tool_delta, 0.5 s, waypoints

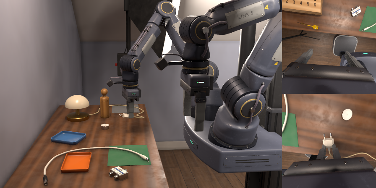R -46 408 1268, -1 100 1, -29 -1 96, 21. L 134 250 747, 0 100 0, -9 0 100, 110. Base. Camera 490, 0 24 97, 100 0 0

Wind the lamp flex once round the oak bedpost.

R537520464500500543479 L500500500500500500500 B500500500
